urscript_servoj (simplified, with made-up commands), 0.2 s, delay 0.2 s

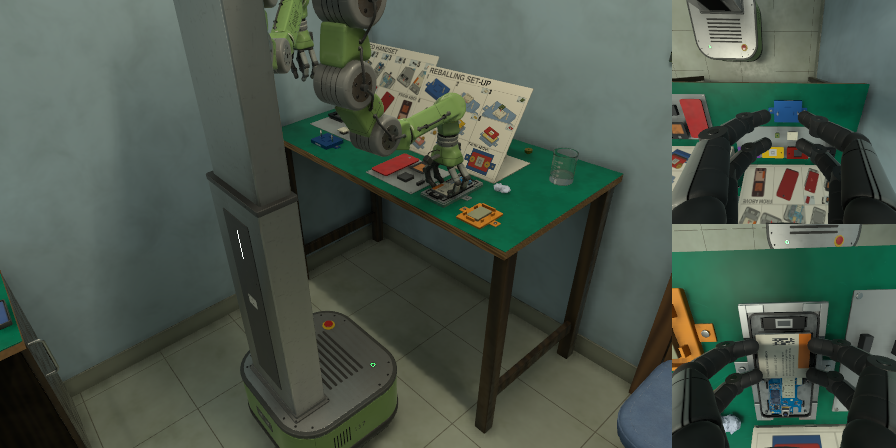R joints -8 -10 30 70 145 109 62, 446 -147 825, 0 0 -100, -1 100 0, 49, tips 18 -33 134, 18 32 134, -18 32 134, -18 -32 134. L joints 41 -33 92 59 107 164 -25, 352 429 1086, 0 -1 -100, 1 100 -1, 29, tips 18 23 146, 18 -23 146, -18 -22 146, -18 23 146. Torso joints 837. Base. Camera -580 -1045 1585, 47 69 -54, 79 -60 -8
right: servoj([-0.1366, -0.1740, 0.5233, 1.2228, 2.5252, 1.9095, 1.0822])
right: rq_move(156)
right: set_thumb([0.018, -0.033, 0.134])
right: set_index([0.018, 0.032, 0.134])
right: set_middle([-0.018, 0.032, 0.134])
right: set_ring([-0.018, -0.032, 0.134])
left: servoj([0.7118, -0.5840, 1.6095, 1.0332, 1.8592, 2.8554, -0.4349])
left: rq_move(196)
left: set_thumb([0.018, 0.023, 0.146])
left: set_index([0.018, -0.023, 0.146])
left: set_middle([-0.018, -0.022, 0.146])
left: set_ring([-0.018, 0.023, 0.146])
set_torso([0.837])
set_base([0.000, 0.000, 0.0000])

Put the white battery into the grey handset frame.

right: servoj([-0.1440, -0.1601, 0.5056, 1.2076, 2.5291, 1.8833, 1.1027])
right: rq_move(187)
right: set_thumb([0.018, -0.027, 0.133])
right: set_index([0.018, 0.024, 0.131])
right: set_middle([-0.018, 0.024, 0.131])
right: set_ring([-0.018, -0.024, 0.131])
left: rq_move(195)
set_base([0.000, 0.000, 0.0001])
